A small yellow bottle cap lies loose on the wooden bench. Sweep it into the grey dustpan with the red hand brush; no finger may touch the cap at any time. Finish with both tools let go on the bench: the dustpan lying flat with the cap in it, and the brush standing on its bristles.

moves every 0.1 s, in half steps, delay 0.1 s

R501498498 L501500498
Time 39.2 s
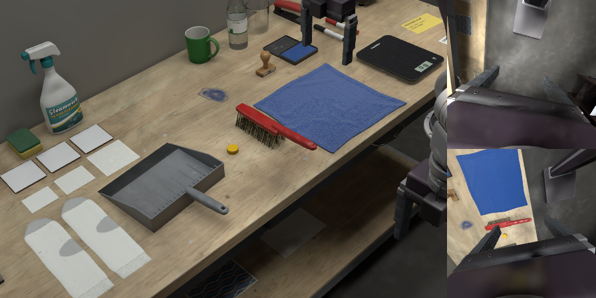C540 R544688550500600500566500425110e586603505 L565686399500600500566500425110e627609408

R496502495500504500500
R488506489498508499460
R474514480496516498460 L503498499
R457522470496524498474
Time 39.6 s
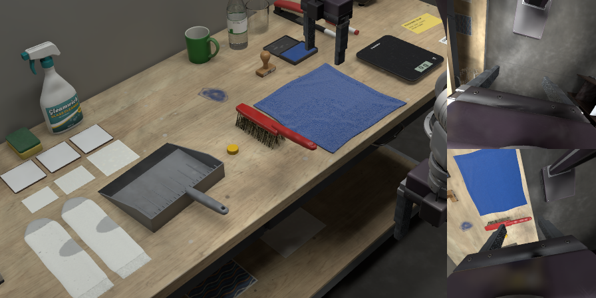C540 R541690548501600498561498421070e583603506 L565686399500600500566500425110e627609409

R439532461494532499500
R428540453494540499500 L501500498
R420546446492546498500
R414548444491548500500
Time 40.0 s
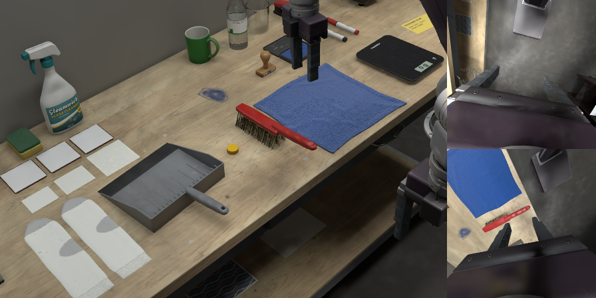C540 R527698539503600494537493407055e573608508 L565686399500600500566500425110e627609409

R412550445490548502500
R412550445491548504500
R412550445491550504500
R410550444491550504500
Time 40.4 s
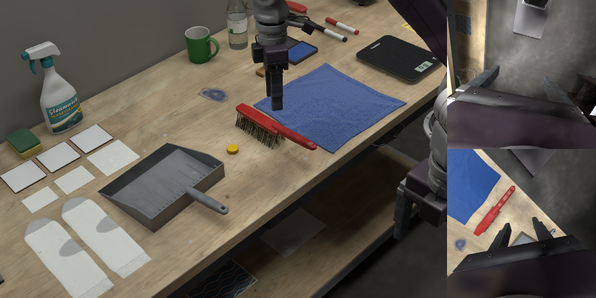C540 R508709528499599487502487401055e561617508 L565686399500600500566500425110e627609409

R410552444491548504500
R409552445490548506500
R409550445491550509500
R408548447493550510500
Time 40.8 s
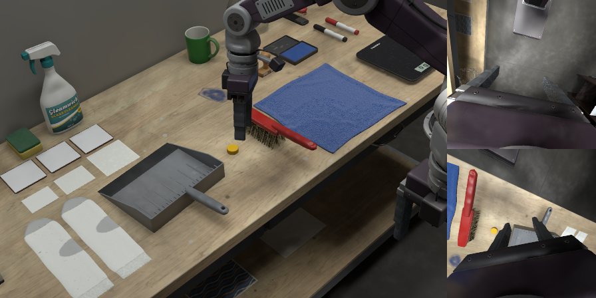C540 R489721516492598483468481407055e549628506 L565686398500600500566500425110e627609409

R412548449494548508500
R415550451494546508500
R423548457493540510500
R437544465495534509500
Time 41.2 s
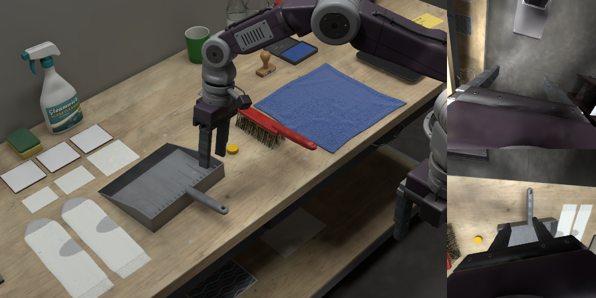C540 R471732506483597483441476423055e540641502 L565686398500600500566500425110e627609408

R456538477496524507500
R473532486499514506500
R488524493500508504500
R496516498
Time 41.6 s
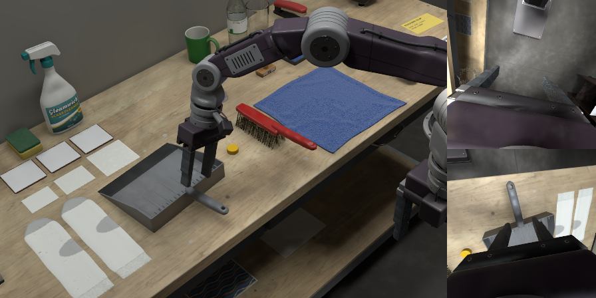C540 R464739502478596484433473431055e537648500 L565686398500600500566500425110e627609409

hold
R502500501
hold
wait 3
R504496500
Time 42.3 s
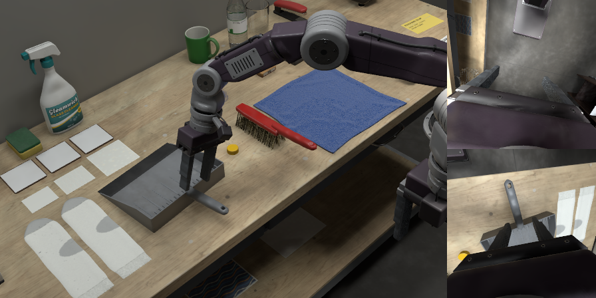C540 R464741502477596484432473431055e536649500 L565686398500600500566500425110e627609408

R506494501
hold
hold
hold
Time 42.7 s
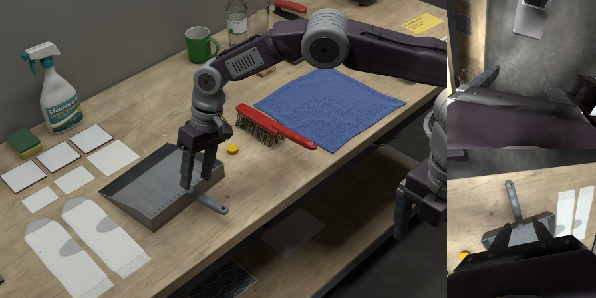C540 R464740502477596484432473431055e537648500 L565686398500600500566500425110e627609409

R503512495
R502526492
R499540493
R497546494
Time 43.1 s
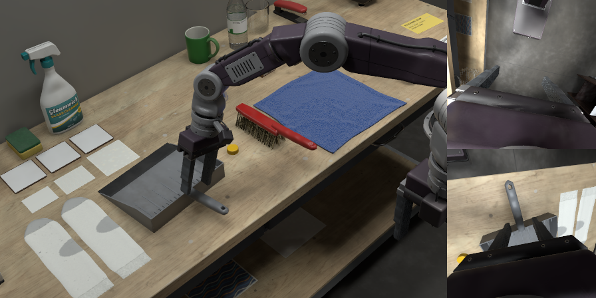C540 R464745501478596484432473431055e535652500 L565686398500600500566500425110e627609408

R498546495
R497540496499502502500
R499528497
R501518498
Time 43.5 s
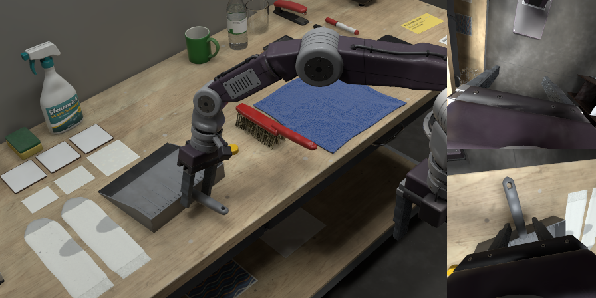C540 R463754500477596484432472432055e534659500 L565686398500600500566500425110e627609409

hold
hold
R503498499
R503498499500500500460
R503498499500500500460
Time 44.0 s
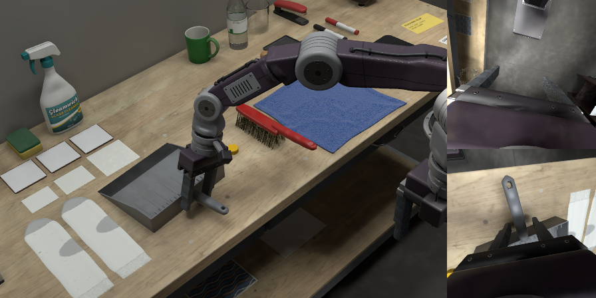C540 R463756500477596484432472432055e534660500 L565686398500600500566500425110e627609409

R504498500500500500460
R504498500500500500460
R503496499500500500490
R503496499499500502490
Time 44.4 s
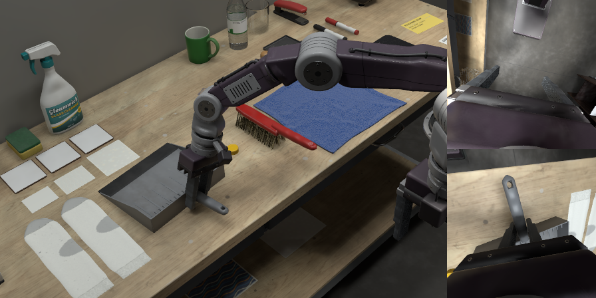C540 R463756500478596484432473432027e534660499 L565686398500600500566500425110e627609408

R503496499499500502490
hold
hold
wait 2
R501492494499502502500
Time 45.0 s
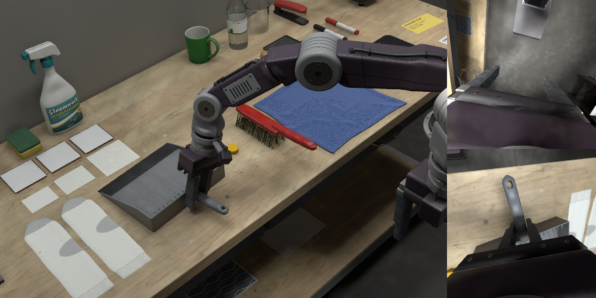C540 R463756500478596485432473432027e534660499 L565686398500600500566500425110e627609409

R500488487499506502500
R498484474499514502500
R497482462499524502500
R496486455499534502500
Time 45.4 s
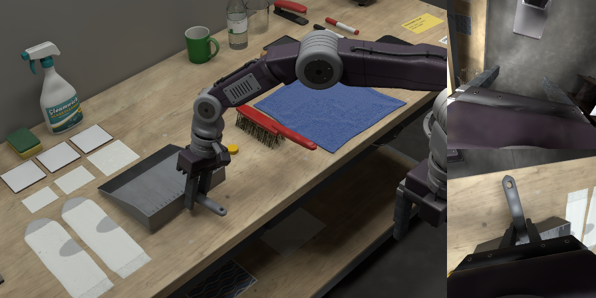C540 R462754496476596486427473437026e534656496 L565686399500600500566500425110e627609408

R495490454499540502500
R493492453499540502500
R495494454499542502500
R496496455499542502500
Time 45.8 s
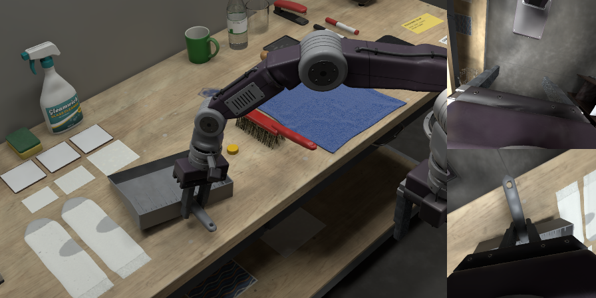C540 R461752486474596495410474464025e534654488 L565686398500600500566500425110e627609409

R497496462498542504500
R497496476498542504490
R499498488499542502500
R501498498499542502500
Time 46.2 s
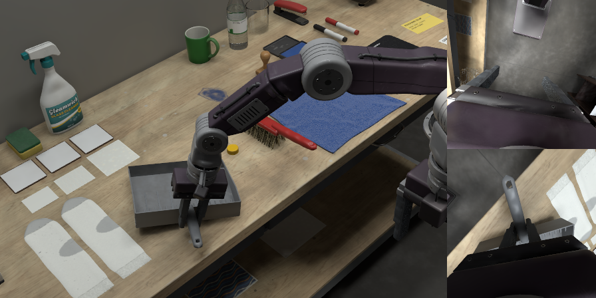C540 R460752481473596502404474490025e533655481 L565686398500600500566500425110e627609409

R502500501500542504500
R502502501500540504500
R502508501500538504500
R499512502500532504500
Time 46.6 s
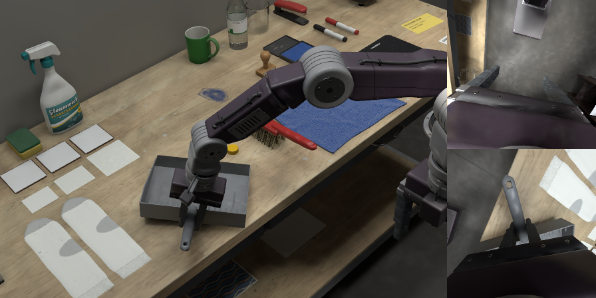C540 R460752481476597510405475519024e533657479 L565686399500600500566500425110e627609409

R497514501500524504500
R497512501502514505500
hold
R500504500
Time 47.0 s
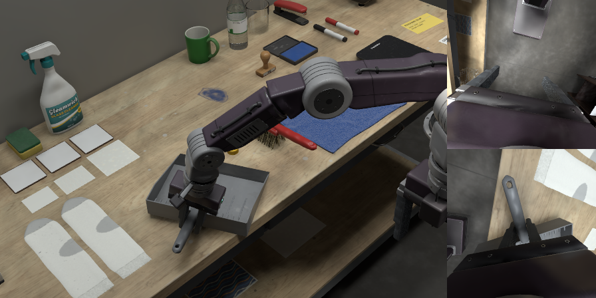C540 R460755481478596514409474532026e533661478 L565686398500600500566500425110e627609409

hold
hold
R503496499500500500500
hold
hold
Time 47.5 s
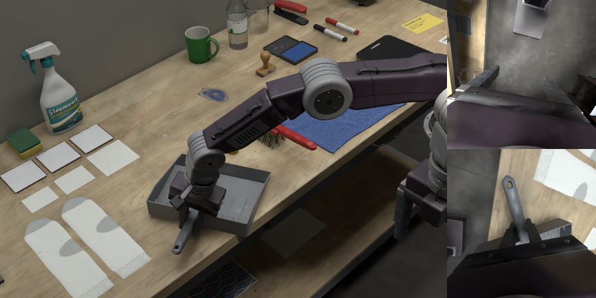C540 R460755481478597513409475533026e533661478 L565686398500600500566500425110e627609409

hold
R502498501501500503510
R502498501501500503507
hold
